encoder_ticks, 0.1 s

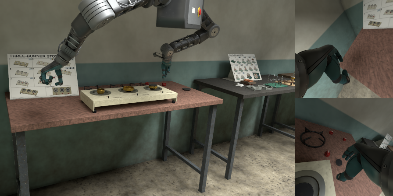R joints -46 59 -16 134 -7 -90 128, 198 -386 148, 0 1 -100, 28 -96 -1, 60, tips 15 9 125, 24 84 125, 7 84 126, -10 40 66. L joints 28 70 -62 106 21 -53 82, 487 399 176, 0 -1 -100, -92 -39 0, 18, tips 17 -24 106, 17 -71 107, 6 -43 74, -10 -40 66. Torso joints 588. Base. Camera -439 1311 490, 39 -88 -27, -90 -42 6
1527,2715,1864,3575,1970,1019,3507,60,15,9,125,24,84,125,7,84,126,-10,40,66,2367,2846,1341,3259,2287,1449,2979,18,17,-24,106,17,-71,107,6,-43,74,-10,-40,66,588,0,0,2048

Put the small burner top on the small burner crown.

1496,2697,1938,3551,2033,1002,3549,60,14,9,125,24,84,125,7,84,126,-10,40,66,2367,2846,1342,3259,2287,1448,2978,19,17,-24,106,17,-71,107,6,-43,74,-10,-40,66,588,0,0,2048
